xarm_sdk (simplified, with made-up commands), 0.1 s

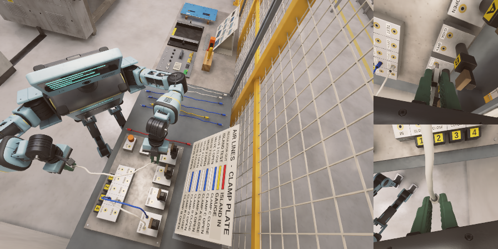R 431 -224 209, 9 8 -99, 75 -66 1, 15. L 608 107 215, 27 -23 -93, 65 76 0, 15. Base. Camera 888 -14 1062, -37 37 -85, 56 82 11
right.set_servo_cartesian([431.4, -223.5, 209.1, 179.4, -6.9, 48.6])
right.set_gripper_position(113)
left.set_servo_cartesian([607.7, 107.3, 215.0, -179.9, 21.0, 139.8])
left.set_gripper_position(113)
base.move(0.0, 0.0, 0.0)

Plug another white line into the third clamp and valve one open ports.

right.set_servo_cartesian([440.8, -234.2, 199.1, 179.4, -9.0, 48.6])
right.set_gripper_position(0)
left.set_servo_cartesian([655.1, 51.1, 198.2, -180.3, 29.9, 158.7])
left.set_gripper_position(0)
base.move(0.0, 0.1, 0.0)
